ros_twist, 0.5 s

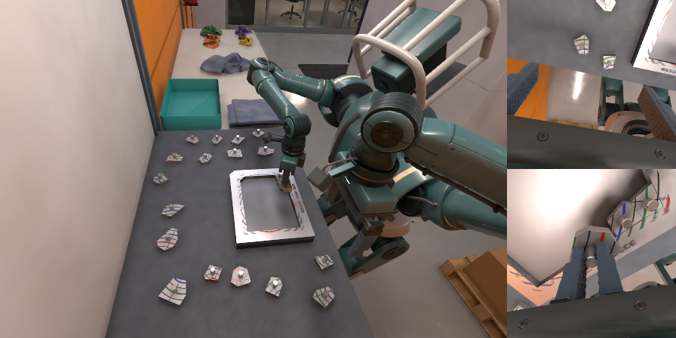R 284 -21 108, 1 0 -100, -39 -92 -1, 13. L 285 304 325, 0 0 -100, 0 -100 0, 110. Base. Camera 502 551 693, -14 -72 -68, -99 13 6

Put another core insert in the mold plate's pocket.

right_twist: {linear: {x: -0.011, y: 0.003, z: -0.059}, angular: {x: 0.02, y: 0.01, z: 0.03}}
right_gripper: {position: 0.000}
left_twist: {linear: {x: 0.000, y: 0.000, z: 0.000}, angular: {x: 0.00, y: 0.00, z: 0.00}}
left_gripper: {position: 0.110}
cmd_vel: {linear: {x: 0.000, y: 0.000}, angular: {z: 0.000}}
